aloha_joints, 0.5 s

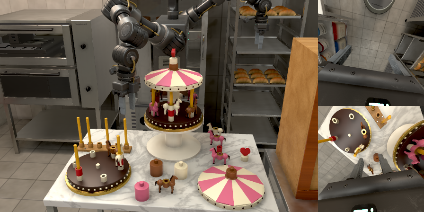R joints 47 143 -84 94 -65 31 76, -59 -736 265, -2 0 -100, 44 90 -1, 44. L joints 131 -10 -115 70 -74 48 168, 527 -25 363, 0 0 -100, 0 100 0, 110. Torso joints 825. Base. Camera 213 -1803 755, -13 91 -40, 99 13 -2
[2.283, -0.174, -2.006, 1.224, -1.299, 0.845, 2.928, 1.00, 0.812, 2.503, -1.470, 1.638, -1.137, 0.547, 1.318, 0.40, 0.825, 0.000, 0.000, 0.000]

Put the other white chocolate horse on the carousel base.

[2.282, -0.175, -2.007, 1.223, -1.299, 0.846, 2.927, 1.00, 0.562, 2.353, -1.144, 1.576, -1.209, 0.629, 1.425, 0.40, 0.825, 0.000, 0.000, 0.000]
